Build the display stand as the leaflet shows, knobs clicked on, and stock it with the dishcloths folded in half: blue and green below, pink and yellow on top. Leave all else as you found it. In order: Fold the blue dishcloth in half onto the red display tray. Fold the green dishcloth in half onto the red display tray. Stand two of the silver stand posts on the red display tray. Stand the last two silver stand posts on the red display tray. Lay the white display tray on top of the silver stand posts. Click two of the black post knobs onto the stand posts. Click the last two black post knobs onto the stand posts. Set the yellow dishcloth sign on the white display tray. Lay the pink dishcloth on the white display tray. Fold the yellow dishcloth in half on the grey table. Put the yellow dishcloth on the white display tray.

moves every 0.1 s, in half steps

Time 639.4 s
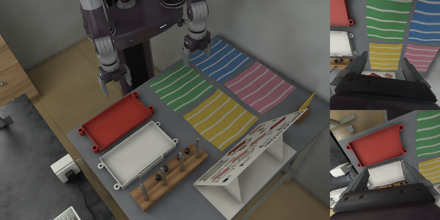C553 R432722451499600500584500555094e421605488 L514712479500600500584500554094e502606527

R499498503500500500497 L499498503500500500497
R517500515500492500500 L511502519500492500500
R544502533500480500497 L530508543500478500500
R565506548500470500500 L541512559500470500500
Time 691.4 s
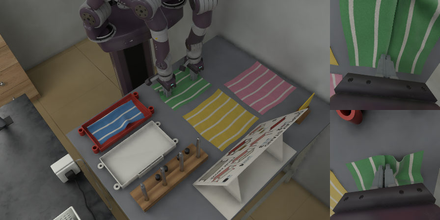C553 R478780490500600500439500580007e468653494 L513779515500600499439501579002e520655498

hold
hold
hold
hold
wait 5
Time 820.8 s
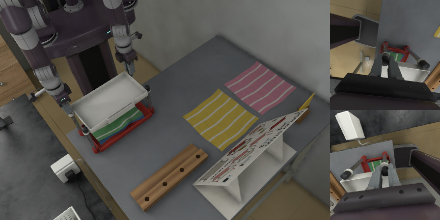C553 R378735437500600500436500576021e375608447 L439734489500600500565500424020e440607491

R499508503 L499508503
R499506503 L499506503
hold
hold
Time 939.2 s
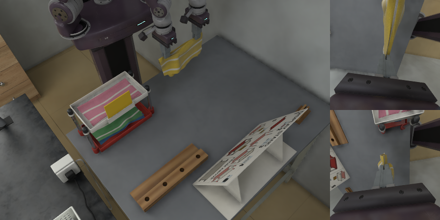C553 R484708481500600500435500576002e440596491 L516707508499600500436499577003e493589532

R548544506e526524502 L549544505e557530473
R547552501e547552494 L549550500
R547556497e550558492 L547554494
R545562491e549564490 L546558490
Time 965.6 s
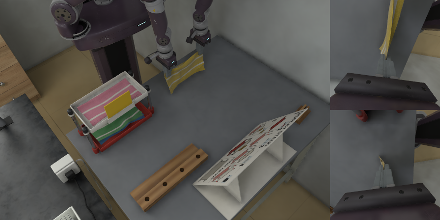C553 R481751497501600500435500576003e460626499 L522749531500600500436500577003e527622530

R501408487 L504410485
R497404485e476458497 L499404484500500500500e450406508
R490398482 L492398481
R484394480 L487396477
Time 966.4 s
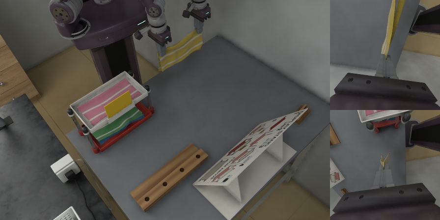C553 R477710488501600500436500576003e438594495 L518708522501600500436501576003e496586536

R467438467 L466440468e431472523
R463456465 L465458463
R457474459 L459474458
R450484452e472478481 L450486452e483496497
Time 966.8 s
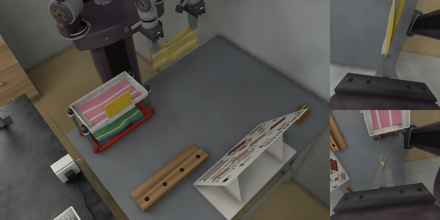C553 R469700481500600500435500576003e427588493 L511699515501600501436500576003e485582539

R439492443 L437492444
R428494435 L428494435
R421496431 L419494429
R417494429 L415494430
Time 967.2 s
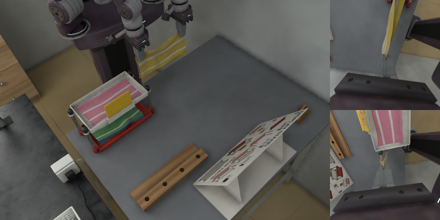C553 R456699468501600501435500576003e419584487 L497698502501600501436500576003e479582534

R416496432 L416496432
R420496434497500502500 L419498432
R425498437 L422498437
R429500440 L427498441
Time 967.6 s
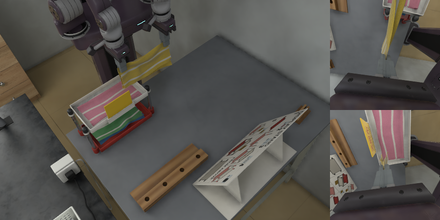C553 R439698453501600501435500576003e411583482 L480697488502600501436500576003e473583527

R430500441 L430500441
R430500441 L430500441
R430500444 L430500444
R431500446 L430502444
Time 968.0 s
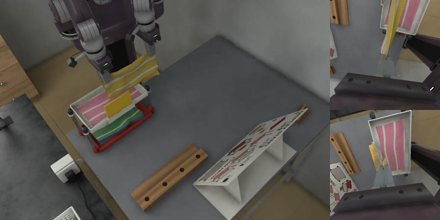C553 R425699441501600501435500576003e405583476 L466697475501600501435500576003e468587519

R432500445 L431502446
R432502445 L431502446
R434504446 L434504446
R437504451 L438504453
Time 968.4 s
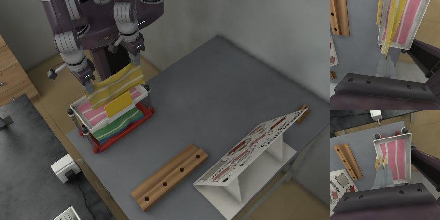C553 R410699429501600501435500576003e399585469 L451698463501600501436500576003e461591510

R460502470 L461502471
L484500491
hold
R503496505498500501500
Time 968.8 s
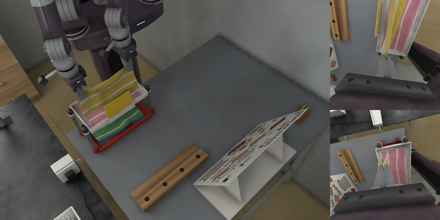C553 R405700425500600500435500576003e397586467 L446699459500600500436500576003e458593508

hold
R498498501
hold
hold
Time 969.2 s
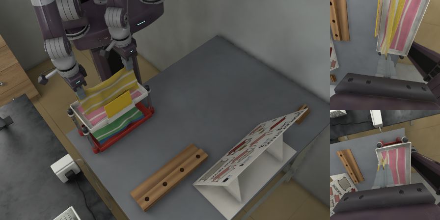C553 R405700425500600500435500576003e397586467 L446699459500600500436500576003e458594508

hold
hold
hold
hold
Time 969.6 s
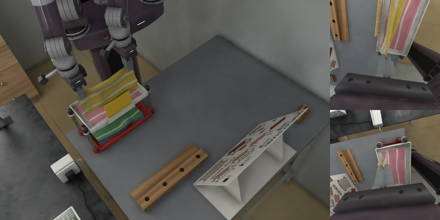C553 R405700425500600500435500576003e397586467 L446699459500600500436500576003e458593508

R503504498 L506504498
R507510493 L511510495
R509516492 L511516495
R508518494 L509518496
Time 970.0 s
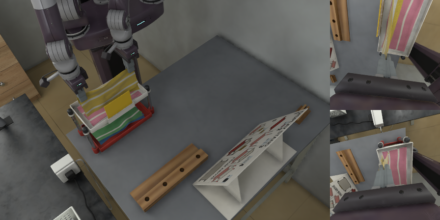C553 R406702423500600501435499576003e398588464 L448701458500600500435500576003e459595506

R505518497 L506518498
R502518499 L504520502
R501520502 L502522503
R499524503 L501524504
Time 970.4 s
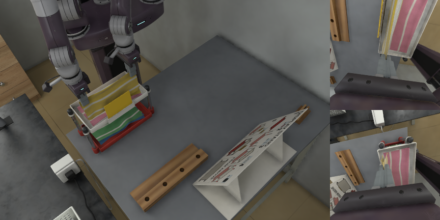C553 R407707422500600500435500576003e399590461 L449706457500600500436500576003e459597503

R499526503 L501526504
R498528504 L499528506
R492526510 L494528512
R487526516 L488526518
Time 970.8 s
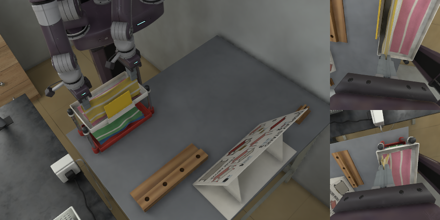C553 R406713423500600501435500576003e400594457 L448712458500600500436500576003e458601501

R484524523 L484524523
R481524528 L482524527
R479524526 L482526527
R480524524 L482526527
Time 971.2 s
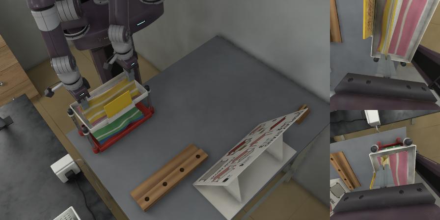C553 R402719428500600500435500576003e398596454 L444718463501600500436500576003e455603500

R482524523 L484524526
R483524524 L483524524
R483522524 L484524526
R482522523498500501500 L484522526
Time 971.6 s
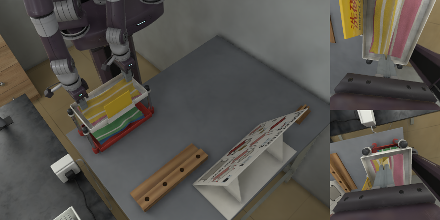C553 R398724432500600500435500576003e396599452 L440723467500600500436500577003e451605499

R483522524 L483522524
R484522523 L483522524
R483520521 L484522523
R483520521 L483520521
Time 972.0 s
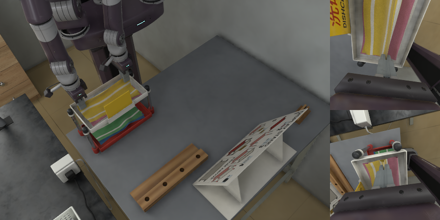C553 R395729437500600500435500576003e394602449 L436728472500600500436500577003e448608499

R484520523 L484520523
R485518520 L486518522
R490510514 L493512515
hold
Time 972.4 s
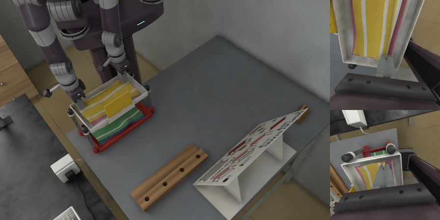C553 R392733440500600500435500576003e392606447 L433732475500600500436500576003e444611499

hold
hold
R501498502 L499498503
hold
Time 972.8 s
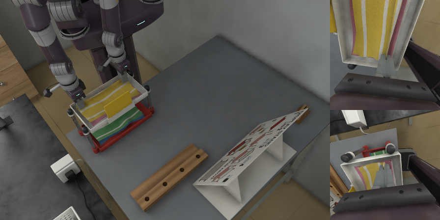C553 R392733440500600500435500576003e392605447 L433732475500600500436500576003e444611499

R498500504
R496500508 L499500506
R494500512
R494500512 L497500507
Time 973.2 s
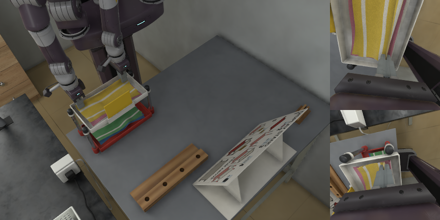C553 R391734441500600500435500576003e391606447 L433732475500600500436500576003e444611499

R494500512 L497500507
R494500512 L497500507
R494500509
hold
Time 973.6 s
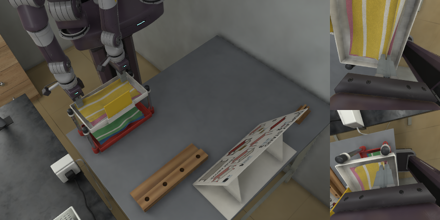C553 R390734443500600500435500576003e390606447 L432733476500600500436500577003e444611499

R499498503
hold
hold
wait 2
R502498503 L503498505
